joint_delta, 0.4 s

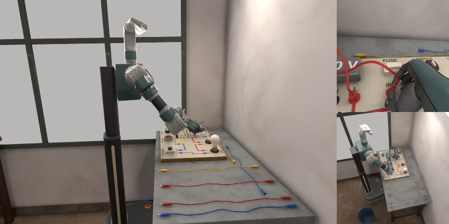R joints 35 20 -74 101 -5 -89 124, 501 35 846, 29 30 -91, 73 -68 1, 2, tips 19 35 106, 19 58 107, 7 45 63, -10 43 56, -22 42 51. Torso joints 788. Base. Camera -75 -1246 1323, 27 94 -22, 96 -28 -2

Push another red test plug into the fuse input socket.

R510487503489524474473498t500514492i503486491m500500500r500500500l501499500 B500500500
